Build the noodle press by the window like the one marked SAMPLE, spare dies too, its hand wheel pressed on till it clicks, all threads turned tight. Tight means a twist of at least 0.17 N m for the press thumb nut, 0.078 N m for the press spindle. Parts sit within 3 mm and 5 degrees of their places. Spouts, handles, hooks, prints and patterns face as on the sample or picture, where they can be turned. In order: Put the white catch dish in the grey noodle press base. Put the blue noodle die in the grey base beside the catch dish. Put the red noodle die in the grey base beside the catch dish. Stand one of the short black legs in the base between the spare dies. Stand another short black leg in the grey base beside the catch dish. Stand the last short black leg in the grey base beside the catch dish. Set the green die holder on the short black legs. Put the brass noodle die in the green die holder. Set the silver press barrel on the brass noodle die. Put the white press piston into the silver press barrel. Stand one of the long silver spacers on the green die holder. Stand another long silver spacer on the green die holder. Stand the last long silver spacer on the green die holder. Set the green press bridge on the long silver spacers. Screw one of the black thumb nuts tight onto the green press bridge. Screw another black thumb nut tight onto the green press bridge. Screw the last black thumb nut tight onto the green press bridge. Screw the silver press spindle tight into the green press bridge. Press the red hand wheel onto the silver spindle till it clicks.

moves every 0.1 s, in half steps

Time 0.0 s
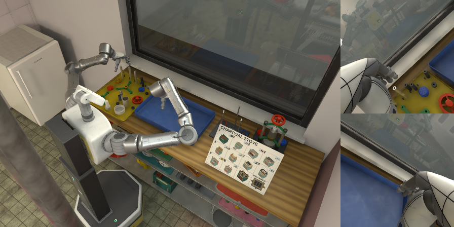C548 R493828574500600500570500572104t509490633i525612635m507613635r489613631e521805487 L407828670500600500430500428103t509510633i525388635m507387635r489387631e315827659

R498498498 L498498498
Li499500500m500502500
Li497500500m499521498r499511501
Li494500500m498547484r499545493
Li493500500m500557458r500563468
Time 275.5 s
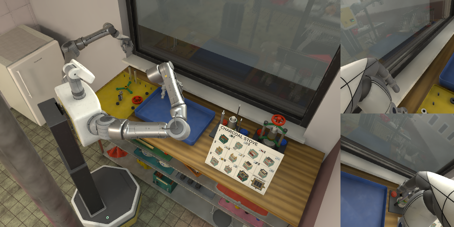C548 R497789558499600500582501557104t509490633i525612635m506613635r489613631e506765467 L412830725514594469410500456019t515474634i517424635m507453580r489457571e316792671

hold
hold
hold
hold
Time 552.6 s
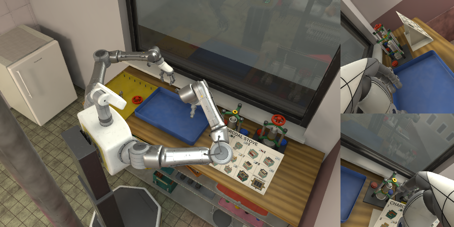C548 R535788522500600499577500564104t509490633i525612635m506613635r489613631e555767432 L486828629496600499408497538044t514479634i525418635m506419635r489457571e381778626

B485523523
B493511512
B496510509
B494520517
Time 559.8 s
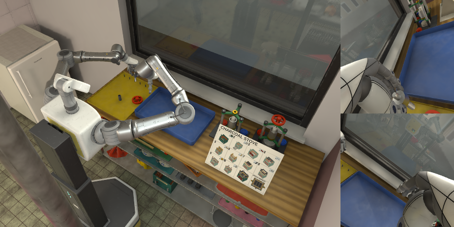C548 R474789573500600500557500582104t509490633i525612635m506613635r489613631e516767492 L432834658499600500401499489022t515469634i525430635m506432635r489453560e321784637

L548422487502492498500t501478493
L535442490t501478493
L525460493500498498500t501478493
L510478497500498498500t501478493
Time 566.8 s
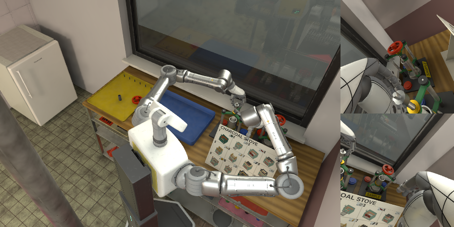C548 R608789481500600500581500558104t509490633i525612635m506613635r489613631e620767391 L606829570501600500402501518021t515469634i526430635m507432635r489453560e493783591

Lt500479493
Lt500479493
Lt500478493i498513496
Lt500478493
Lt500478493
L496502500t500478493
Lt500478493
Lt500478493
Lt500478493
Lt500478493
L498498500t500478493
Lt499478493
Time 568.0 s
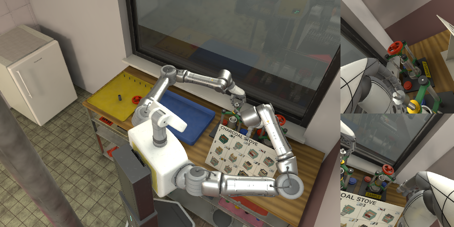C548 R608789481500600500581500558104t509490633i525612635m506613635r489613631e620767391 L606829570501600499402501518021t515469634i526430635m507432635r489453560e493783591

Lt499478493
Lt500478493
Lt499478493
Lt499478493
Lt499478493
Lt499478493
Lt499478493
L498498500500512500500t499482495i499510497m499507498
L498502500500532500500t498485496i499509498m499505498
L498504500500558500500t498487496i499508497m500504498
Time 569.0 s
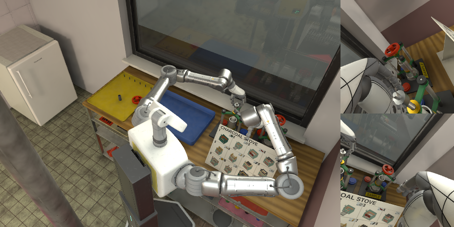C548 R608789481500600500581500558104t509490633i525612635m506613635r489613631e620767391 L606829570501600499404501528022t515469634i526430636m507432635r489453560e494784590

L498504500500582500500t498489497i498507498
L498504500502596500500t498490498m500504499
L500502500502602500500t498489497i498509498
L498502500500602500500t498488497m500505499
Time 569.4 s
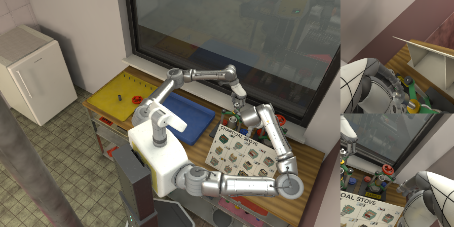C548 R608789481500600500581500558104t509490633i525612635m506613635r489613631e620767391 L606829570501600500433501574022t515469634i526429636m507431635r489453560e506786584

L498504500500602500500t498489497m500506498
L498504500502590500500t499495499i499505499m500503499
L498504500502570500500t500501500i500501500m500500499
L496502500502542502500i500499500m500499500
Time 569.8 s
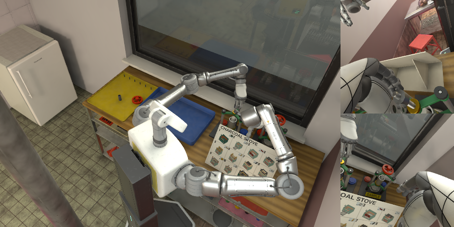C548 R608789481500600500581500558104t509490633i525612635m506613635r489613631e620767391 L606829570502600498500502600023t515468634i526427636m507430635r489453560e527783568

L494502499502518502500t500501500
Lt500501500i500500499m500499500
Lt500502500i500499500m500498500
L492498499502500500500t499504500i499497500m500496500
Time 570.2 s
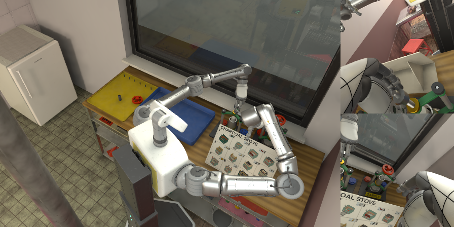C548 R608789481500600500581500558104t509490633i525612635m506613635r489613631e620767391 L607830570501600498508501600027t515470634i526425636m507428635r489453560e531782564

Lm500496500
Lt500502500m500497500
L494498497500486500500i500501500r500501502
L494498497500464500500r500503506e457512548
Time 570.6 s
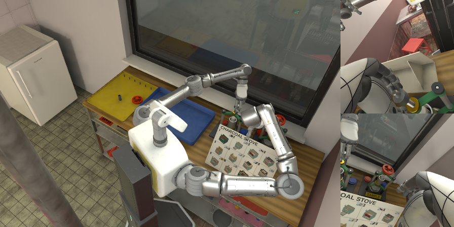C548 R608789481500600500581500558104t509490633i525612635m506613635r489613631e620767391 L607830570501600499504501600033t515473634i525423636m507424635r489453560e530782565

L492498499500436500500t500501500r500503507
L490498501498410500500r500502507
L492498501496394498500r500501505e382518582
L494498499496388498500e390498566
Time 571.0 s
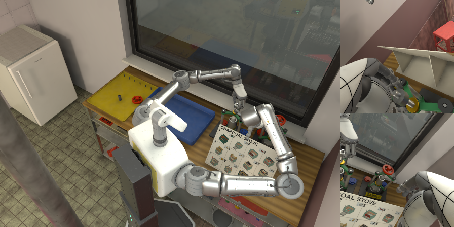C548 R608789481500600500581500558104t509490633i525612635m506613635r489613631e620767391 L606830571500600501448500585033t515474634i525424636m507424635r489457569e509786582

L494498495496390498500r500500502
L496498496498394498500
L497496494498398498500e458496519
Re502502502 L497498494498400498500e481524508
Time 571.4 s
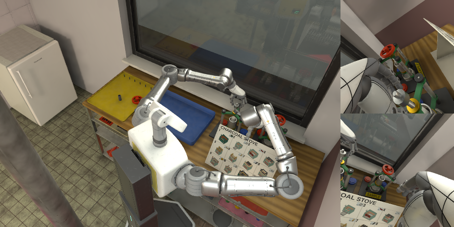C548 R608789481500600500581500558104t509490633i525612635m506613635r489613631e620767391 L606830570500600500403500524033t515474634i525424636m507424635r489457571e494782590

L496500496498398498500
L498500498498394498500
L500498498500390498500
L500496496500388500500
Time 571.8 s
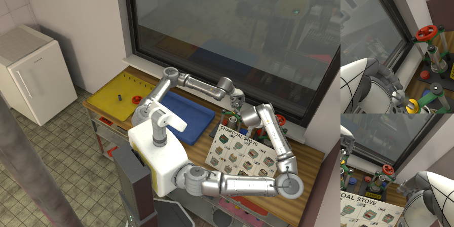C548 R608789481500600500581500558104t509490633i525612635m506613635r489613631e620767391 L605830570501600498413500451033t515474634i525424636m507424635r489457571e498787589

L498496496500396500500t500499501i500504500m500503500
L498498496502416502500t501496501i500507500m500505500
L496498498502446502500m500505500e549496471
L496498500502496500500t500498499i500503499m500501499
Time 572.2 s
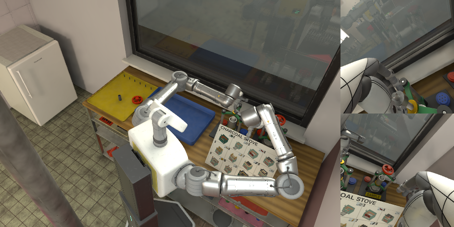C548 R608789481500600500581500558104t509490633i525612635m506613635r489613631e620767391 L606830569502600498456499410026t515472635i525429636m507428635r489457571e510788582

L496498502502542500500t501494498i500504499m500502499r500500499
L496500502502580500500t501489497i499506498m500504498r500500497
L496500502502600500500t501485496i499507498m499506498
L496498502500610498500t501486497i499507498r500500497e436492531
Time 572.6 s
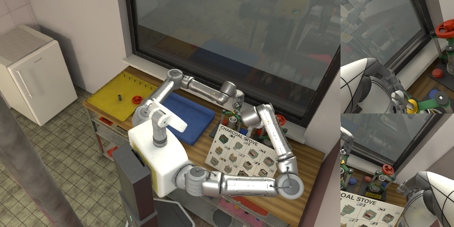C548 R608789481500600500581500558104t509490633i525612635m506613635r489613631e620767391 L606830569500600500419500441023t515470634i526430636m507430634r489457569e501788587

L498498502500612498500t501487497i499508498r500500497
L498498502500608496500t501487497r500500497
L498498502500606496500t501487497r500500497
L500500504500606498500t501487497r500499497
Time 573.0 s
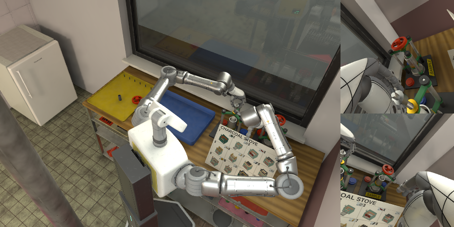C548 R608789481500600500581500558104t509490633i525612635m506613635r489613631e620767391 L605830569501600500401500516023t515469634i526430636m506430634r489457565e493785590

L500500502500606500500t500487497r500499497
L500498500498608498500t500488496r500499497
L500498500498612498500t500488496r500499498
L500498500500612500500t500488496
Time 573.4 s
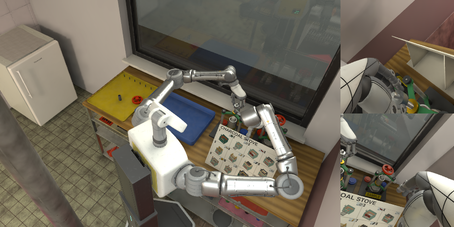C548 R608789481500600500581500558104t509490633i525612635m506613635r489613631e620767391 L606831570501600500441501581022t515469634i526430636m506430635r489455561e506787584

L500498498502608500500t500491498i499507498m500504499
L500498496502590500500t500497500i499503500m500502500
L498498496502562500500t500501500i499500500m500500499
L496498498500514500500m500499500
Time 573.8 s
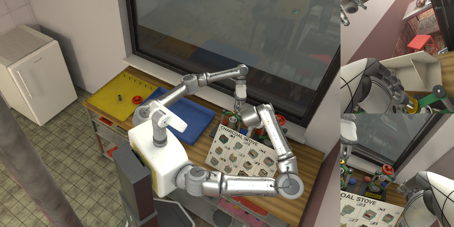C548 R608789481500600500581500558104t509490633i525612635m506613635r489613631e620767391 L606831570502600499501501600024t515469634i526428636m506429635r489455561e527784568

L494498499500468502500t500501500i500500499e469504529
L492498501500428502500i500499500m500498501
L492498501500402502500t500502500i500497500m500496500
L492498499498390500500t500503500i500497500m500498500e389510572
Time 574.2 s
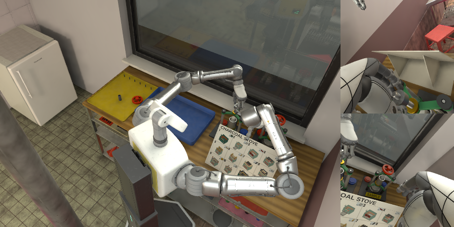C548 R608789481500600500581500558104t509490633i525612635m506613635r489613631e620767391 L606831570500600500458500591028t515471634i526426636m506427635r489455561e513786580

L494498497496388498500t500502500e399496557
L496498498498392498500t500501500i500498500m500499500r500502505
L498498496498396498500i500499499r500502507
Re500504504 L498500496498400498500t500501500r500502507e466508512
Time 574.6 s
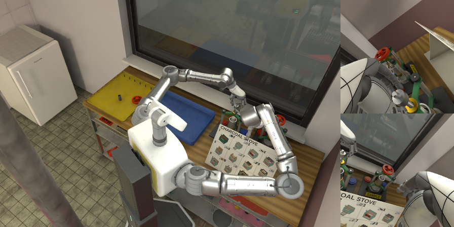C548 R608789481500600500581500558104t509490633i525612635m506613635r489613631e620766390 L605831570499600500406499535032t515473634i526424636m506425635r489457565e495783590

Re500504502 L498498496498400498500i500501499r500500505e490528503
L498500498498396498500i500501500m501500500
L498498498500392498500r500499502
L498498498500390500500
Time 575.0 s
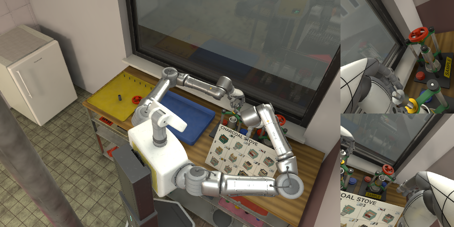C548 R608789481500600500581500558104t509490633i525612635m506613635r489613631e620766391 L605831570501600498408500462032t515474634i526425635m507425635r489457570e496788589

L500496498500388500500i500499500r500500501
L500496496502402500500t500497500i500502500m500503500e579504458
L500498498502424502500t501496500i500504500m500504500
L498498500502466502500m500504500
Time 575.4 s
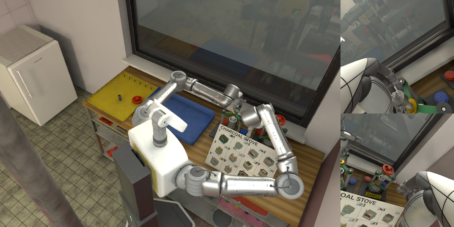C548 R608789481500600500581500558104t509490633i525612635m506613635r489613631e620766391 L606831569502600498453499412028t515472634i526427635m507427635r489457571e509789582

L496498500502514500500t500500501i500504500m500504500
L496498502502558500500t500498500i499500500m500501500
L496498502502590500500t500493498i499502499m500502499r500500498e440492534
L496500502502606498500t501487497i499504499m499505498r500500497
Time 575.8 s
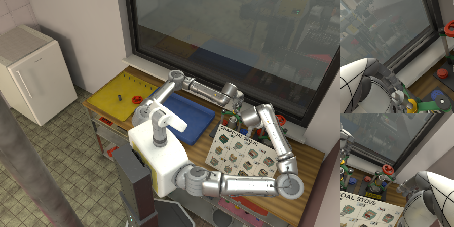C548 R608789481500600500581500558104t509490633i525612635m506613635r489613631e620766391 L606831569500600499427500432025t515470634i525429635m507429635r489457571e503788586

L498500502500612498500t501487497i499505499r500500497
L498498500500610498500t501488497i499507499m500507498r500500497
L500498500500608498500t500488497m500507498r500500497
L500498502500606498500t500488497r500500497
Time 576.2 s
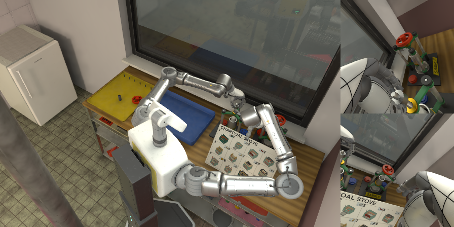C548 R608789481500600500581500558104t509490633i525612635m506613635r489613631e620766391 L605831570500600500400500505023t515469634i525429635m507430635r490456567e493786590

L500500502498604498500t500488497r500500497
L500500500498606498500t500488497r500499497
L500498500500610498500t500488497r500499497
L500500498500612500500t500488497
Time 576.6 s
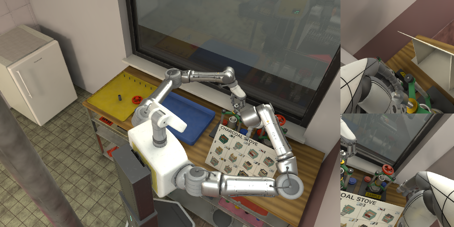C548 R608789481500600500581500558104t509490633i525612635m506613635r489613631e620766391 L606832570501600500432501574023t515469634i525429635m507430635r489456563e503787586

L500500498500612500500t500488497i499507498r500499498
L500498496500602500500t500493499i500504499m500504499r500499499
L498498496502580500500t500499500i500501500m500501500r500500501
L496498496502554502500t500501500i499500500m500499500
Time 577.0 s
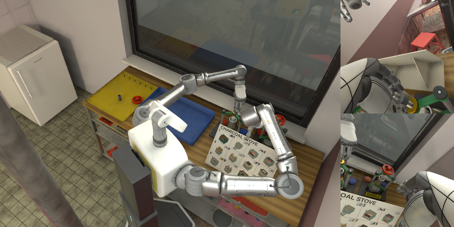C548 R608789481500600500581500558104t509490633i525612635m506613635r489613631e620766391 L606832570502600499496501600023t515469634i526428636m507430635r489455561e525785570

L494498495502526502500t500501500i499500500
Lt500501500i500499500m500499500
Lt500501500m500498500
Lt500503500i500497500m500497500
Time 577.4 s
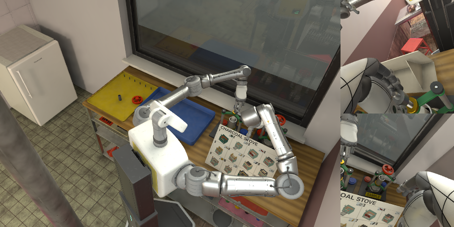C548 R608789481500600500581500558104t509490633i525612635m506613635r489613631e620766391 L606832570501600499508501600027t515471634i526427636m507428635r490455562e530784565

hold
Lm500498500r500501503
L492498495r500501505
Lm500499500r500501506
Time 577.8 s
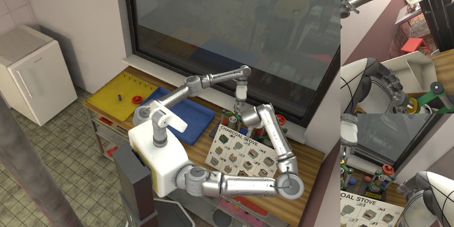C548 R608789481500600500581500558104t509490633i525612635m506613635r489613631e620766391 L606832569501600499508500600032t515473634i525424636m507425635r490456565e530784566

Lr500500505
hold
Lr500500502
hold
L494498497500498500500
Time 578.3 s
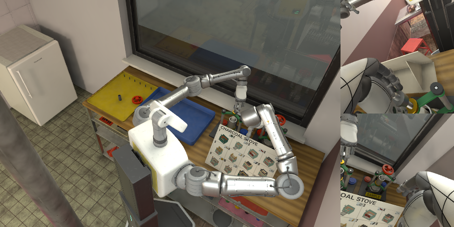C548 R608789481500600500581500558104t509490633i525612635m506613635r489613631e620766391 L606832569501600499508501600032t515473634i525424636m507425635r490456571e530784566

L494498497500480500500e482500520
L494498499500456500500
L494498501498426500500
L494496501498404498500
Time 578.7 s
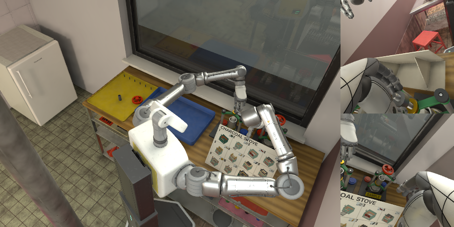C548 R608789481500600500581500558104t509490633i525612635m506613635r489613631e620767391 L606832569500600500478500597033t515474634i525424636m507425635r490456571e519786576

L492496501498392498500e387506574
L492496499496388498500
L496498498496392498500
L496500496496396498500
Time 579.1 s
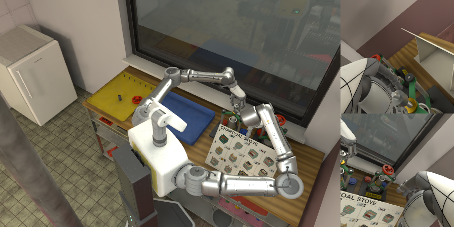C548 R608789481500600500581500558104t509490633i525612635m506613635r489613631e620766390 L605832570500600500415500553033t515474634i525424636m507425635r490456571e498784589

Re502504502 L499498494498398498500e466514514
L499498494498398498500
L498500496498394498500
L498498498500390498500
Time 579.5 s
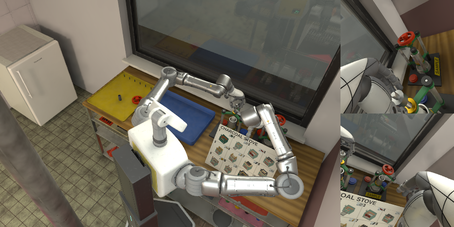C548 R608789481500600500581500558104t509490633i525612635m506613635r489613631e620766391 L605832569500600498402500481033t515474634i525424636m507425635r490456571e494787590

L498496496500388500500
L498496496500388500500t500499500i500502500
L498498498502402500500t501496500i500505500m500504500
L498498498502424502500t501495500i500506500m500505500
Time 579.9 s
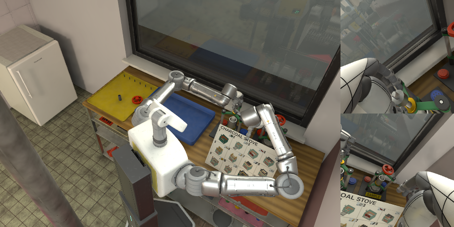C548 R608789481500600500581500558104t509490633i525612635m506613635r489613631e620766391 L605832569502600498443500418030t515472634i525426636m507426635r490456571e506790584

L498498498502468502500t501495500m500505500
L496498500502516500500t500498499i500503499m500501499
L494500499502558500500t500493498i499505498m500503498r500500498e461492524
L496500500502590500500t500491497m500503498r500500497
